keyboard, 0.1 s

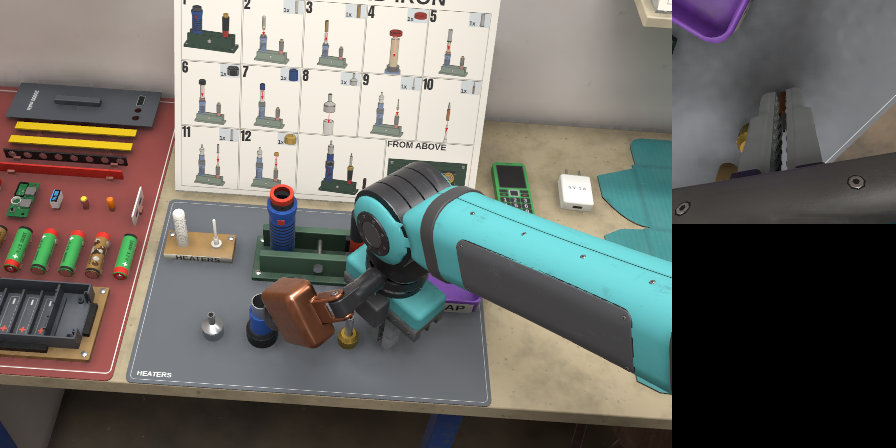R 99 791 486, 0 100 0, 69 0 -72, 6. Camera 814, 4 77 64, 100 -5 0

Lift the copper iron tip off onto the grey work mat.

> z18
